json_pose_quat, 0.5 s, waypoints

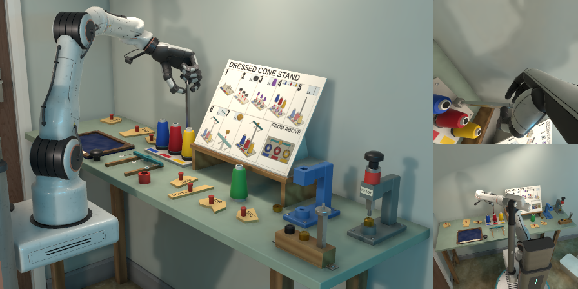R 657 189 1024, 3 -61 -80, 100 1 3, 11, tips 25 44 155, 25 90 157, 9 63 110, -14 57 94, -30 56 84. Base. Camera -617 -1506 1490, 61 74 -30, 77 -64 0
{"arm": {"position": [0.657, 0.189, 1.024], "rotation": [0.238, 0.671, 0.668, -0.214], "gripper": 0.011, "thumb": [0.025, 0.044, 0.155], "index": [0.025, 0.090, 0.157], "middle": [0.009, 0.063, 0.110], "ring": [-0.014, 0.057, 0.094], "little": [-0.030, 0.056, 0.084]}, "base": [0.000, 0.000, 0.000]}

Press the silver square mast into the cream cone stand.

{"arm": {"position": [0.639, 0.188, 1.081], "rotation": [0.235, 0.674, 0.668, -0.212], "gripper": 0.016, "thumb": [0.025, 0.041, 0.155], "index": [0.024, 0.092, 0.156], "middle": [0.009, 0.063, 0.109], "ring": [-0.014, 0.058, 0.093], "little": [-0.030, 0.055, 0.084]}}
